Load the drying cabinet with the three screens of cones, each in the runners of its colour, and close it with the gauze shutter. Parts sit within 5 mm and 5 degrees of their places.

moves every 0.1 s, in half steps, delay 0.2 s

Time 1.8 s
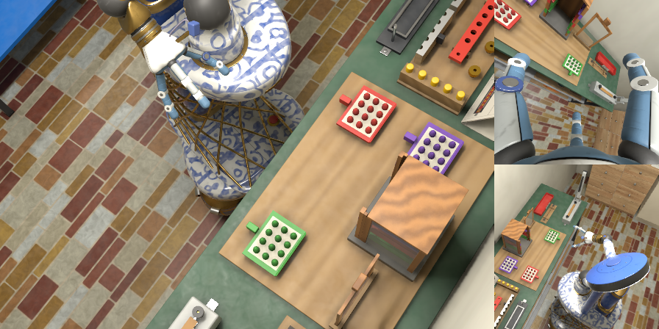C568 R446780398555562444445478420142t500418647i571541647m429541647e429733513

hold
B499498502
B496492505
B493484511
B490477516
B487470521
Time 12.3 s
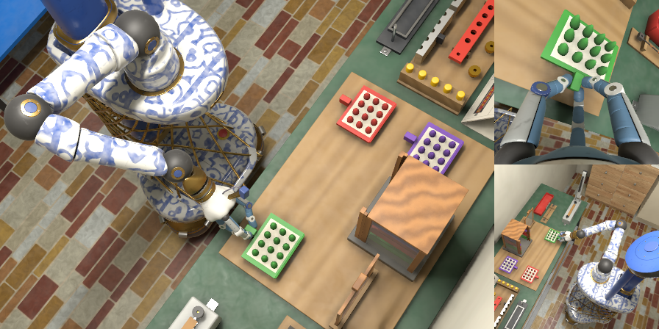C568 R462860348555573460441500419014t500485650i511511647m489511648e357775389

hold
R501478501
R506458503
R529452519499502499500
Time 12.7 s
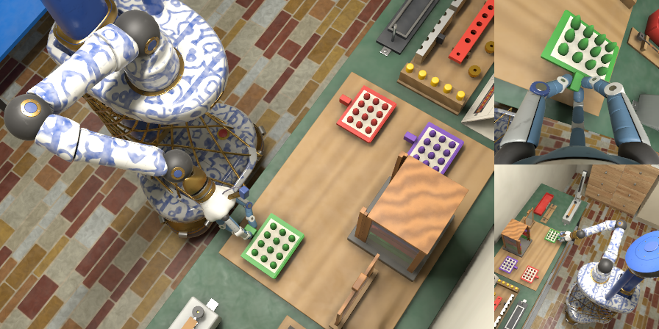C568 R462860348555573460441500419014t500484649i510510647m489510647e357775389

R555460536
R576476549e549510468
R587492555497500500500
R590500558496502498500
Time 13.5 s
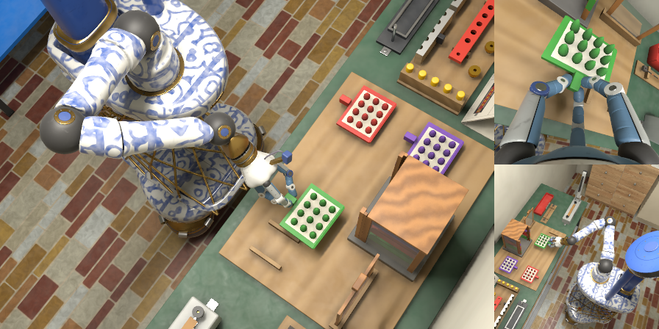C568 R489851366555572457440499420013t500484649i511510647m490510646e377773380

R581498542e594514486
R560498529e572510495
R539498518e544508497
R521498508
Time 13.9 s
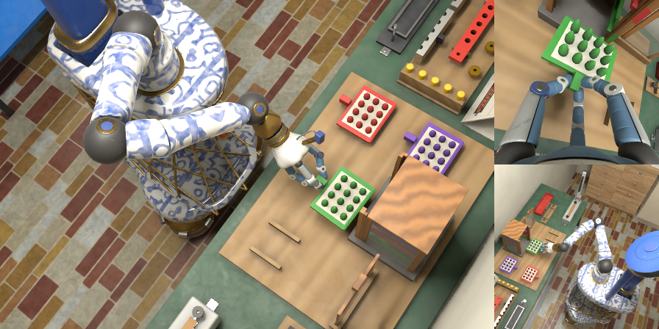C568 R508851377555571456439499421013t500484649i511510647m490510646e402778374

R508498503
hold
hold
hold
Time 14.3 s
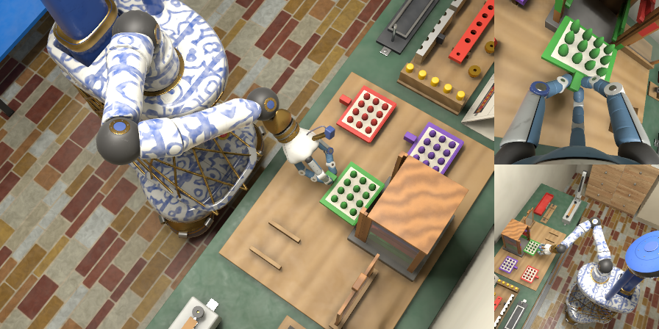C568 R511851378555571456439499421013t500484649i511510647m490510646e406778374

R500500500
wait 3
R503498497500496494500
R509498495502494493500
R517500489503494492500
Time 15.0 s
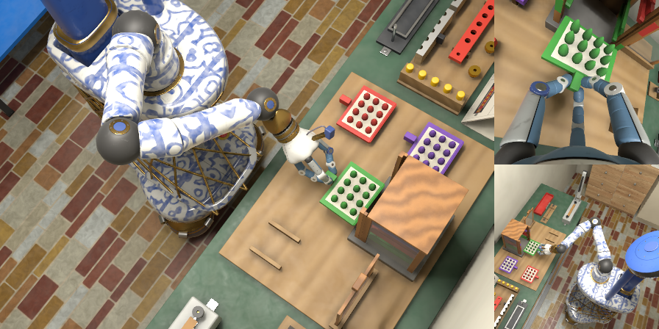C568 R511851378556570456439499421013t500484649i511510647m490510646e406778374

R526500481502496493500
R531500477
R532498476
R539498472e523512498
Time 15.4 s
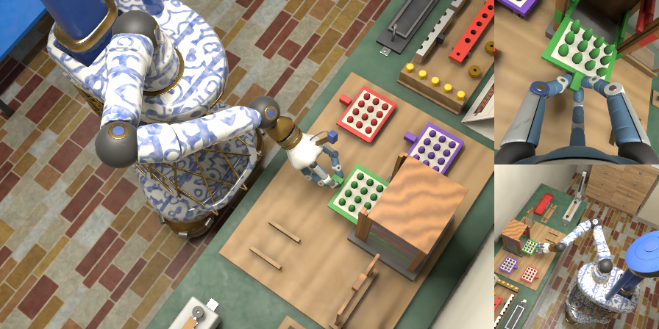C568 R516851375561568459442503419013t500484649i511510647m490510646e404781373

R545498466
R549498462500500497500
R554498461
R554498458e541514503
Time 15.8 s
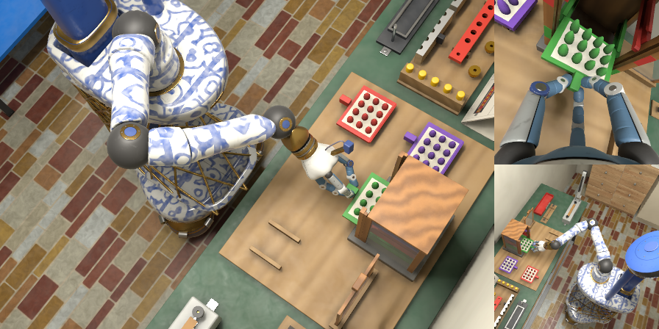C568 R525851369561568460442503419013t500484649i511510647m490510646e410782373

R554498458e542516504
R549498462e538512506
R542498466499500499500e535512505
R532498476t500511496i500495500m499495501e525510504
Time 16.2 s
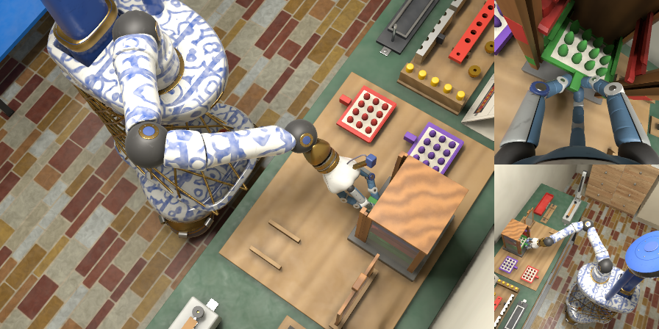C568 R536851360561568460442504418013t500484650i510509647m491510646e418785374

R522496482t500518492i499492499m498492500e517506503
R510496490t500523489i499489498m498488500
Rt500525487i499485497m499485499
R502498496t500527485i498484496m502484497
